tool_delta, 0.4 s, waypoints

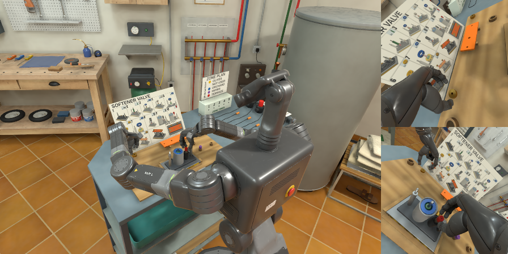R 5 791 959, -4 100 2, -73 -4 68, 17, tips 14 29 125, 24 62 126, 6 60 125, -10 43 56, -22 42 51. L -285 844 993, 0 100 0, -18 0 -98, 42, tips 15 -18 125, 24 -76 125, 6 -75 125, -10 -40 66, -21 -39 60. Base. Camera 908, 2 57 82, 100 -3 0

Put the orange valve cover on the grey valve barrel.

R488528468500500503547t500476500i500526500m500528500r500497506l501498508 L500500500500500500499t500500500i500500500m500500501r500500500l500500500 B500500500
